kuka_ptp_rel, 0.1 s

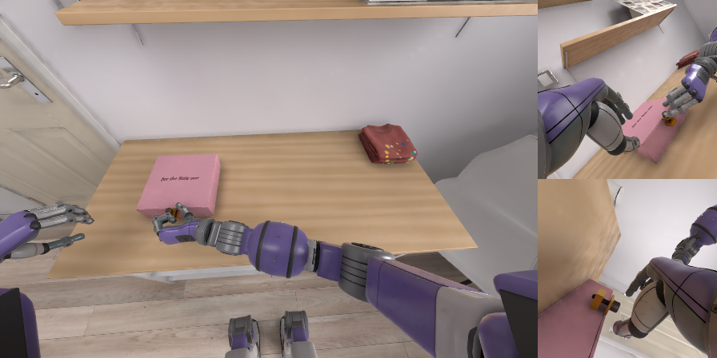R joints 49 6 -75 86 9 -3 -68, 394 262 833, 82 55 -15, -55 83 2, 29, tips 15 16 124, 15 78 125, 7 43 74, -10 41 66. L joints -28 51 43 101 -40 55 89, 334 411 908, 43 -37 -82, -62 54 -57, 30, tips 15 -24 124, 21 -70 125, 4 -69 125, -12 -70 122. Torso joints 437. Base. Head -5 55. Camera 156 -6 1309, 57 -5 -82, -9 -100 0

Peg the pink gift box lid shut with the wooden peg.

R: PTP_REL {A1 -0.50, A2 1.18, A3 0.29, A4 2.84, A5 -0.19, A6 -1.59, A7 0.04}
R: GRIP(39.2)
L: GRIP(29.8)
